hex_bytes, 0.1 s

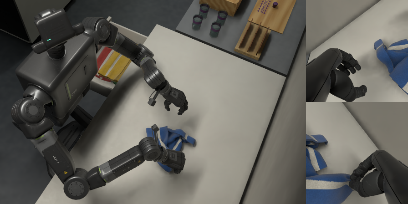R 159 1416 516, 7 100 0, 100 -7 -3, 0, tips 17 36 125, 21 50 125, 7 50 126, -12 47 121, -27 49 109. L 160 1386 759, 2 100 -1, -96 2 28, 37, tips 15 -21 124, 21 -72 126, 4 -73 125, -13 -74 122, -28 -76 109. Base. Camera 2287, 4 87 50, 100 -4 0

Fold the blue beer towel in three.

80D819805800800800FFF8008008008008008008008008008008008008008008007F98037FF7FF8017EE9D1800800800800800800800800800800800800800800800800800800
